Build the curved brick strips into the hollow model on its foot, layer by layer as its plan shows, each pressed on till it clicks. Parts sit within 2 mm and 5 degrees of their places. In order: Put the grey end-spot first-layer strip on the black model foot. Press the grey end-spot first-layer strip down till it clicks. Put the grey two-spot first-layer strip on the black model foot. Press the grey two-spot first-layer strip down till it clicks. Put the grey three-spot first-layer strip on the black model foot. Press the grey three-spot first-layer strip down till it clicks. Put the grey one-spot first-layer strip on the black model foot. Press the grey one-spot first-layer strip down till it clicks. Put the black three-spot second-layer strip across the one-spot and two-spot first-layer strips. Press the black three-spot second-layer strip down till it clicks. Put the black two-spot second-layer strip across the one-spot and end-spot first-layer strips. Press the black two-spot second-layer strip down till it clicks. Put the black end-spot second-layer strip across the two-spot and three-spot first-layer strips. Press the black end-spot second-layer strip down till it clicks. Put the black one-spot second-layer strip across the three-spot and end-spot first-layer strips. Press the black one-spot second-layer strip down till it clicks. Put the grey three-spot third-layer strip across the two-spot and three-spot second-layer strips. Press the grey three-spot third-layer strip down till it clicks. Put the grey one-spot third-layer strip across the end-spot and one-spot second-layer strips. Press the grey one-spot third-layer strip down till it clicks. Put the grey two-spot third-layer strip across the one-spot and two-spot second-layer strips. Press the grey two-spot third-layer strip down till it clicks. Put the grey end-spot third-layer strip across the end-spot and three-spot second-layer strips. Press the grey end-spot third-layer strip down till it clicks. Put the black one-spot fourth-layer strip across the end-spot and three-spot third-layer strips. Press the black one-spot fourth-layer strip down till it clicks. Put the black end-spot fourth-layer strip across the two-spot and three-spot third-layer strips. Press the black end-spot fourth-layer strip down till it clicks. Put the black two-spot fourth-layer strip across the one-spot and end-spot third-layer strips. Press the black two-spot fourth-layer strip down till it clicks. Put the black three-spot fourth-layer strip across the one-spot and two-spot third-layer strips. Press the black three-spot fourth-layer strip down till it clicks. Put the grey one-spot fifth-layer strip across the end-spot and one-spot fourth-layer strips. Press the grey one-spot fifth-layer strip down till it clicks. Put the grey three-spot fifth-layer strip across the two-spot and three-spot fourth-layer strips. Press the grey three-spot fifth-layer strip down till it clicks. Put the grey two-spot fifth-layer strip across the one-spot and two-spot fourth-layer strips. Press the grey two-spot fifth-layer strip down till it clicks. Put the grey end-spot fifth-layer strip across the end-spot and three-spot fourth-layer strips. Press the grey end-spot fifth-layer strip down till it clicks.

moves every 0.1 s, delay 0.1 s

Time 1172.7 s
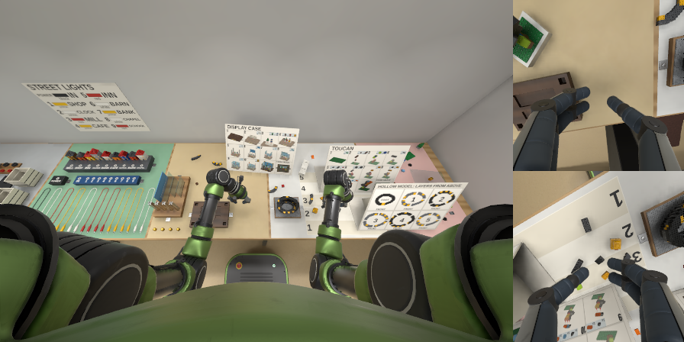C559 R591711327498600500406498535026t500478646i512521646m488521646e554657249 L473708330501600503597500477024t500521646i512480647m488480647e442657247 E500559

R471535543501499501500 L413489510499456501500
R479533530 L413489510499456501500
R487528517501499501500 L414488510499456501500
R493520508 L419489510499459501500
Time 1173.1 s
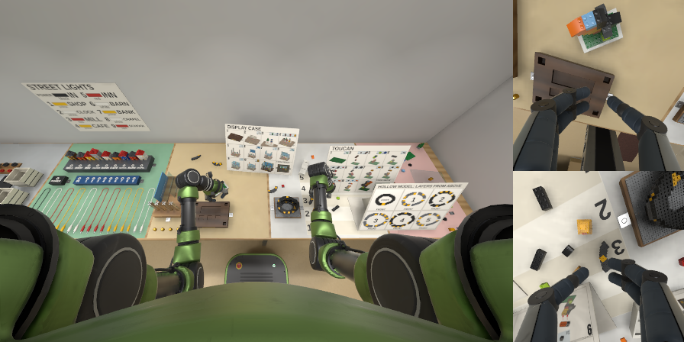C559 R581723342497600500406497534026t500478646i512521646m488521646e555655263 L445705333501600501596499526024t500521646i512480647m488480647e442657243 E500559

R498511502 L427490508499464501500
L441492507499471502500
L455494505500478502500
L471496504500485502500
